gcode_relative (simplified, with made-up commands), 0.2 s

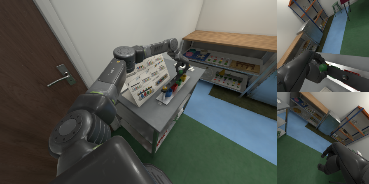R 472 -371 323, 1 0 -100, 100 0 1, 12, tips 14 28 125, 15 66 126, 6 43 74, -10 41 66, -22 39 60. L 684 332 131, 6 4 -100, -79 61 -2, 18, tips 14 -31 123, 23 -64 124, 6 -66 124, -10 -43 55, -22 -42 51. Base. Head 50 41. Camera 94 63 521, 42 58 -70, 76 -64 -8

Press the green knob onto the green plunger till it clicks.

T1 G91 G1 X0.7 Y0.1 Z-0.3
T2 G91 G1 X0.7 Y0.4 Z8.2 A0.0 B0.0 C0.0 S3.5
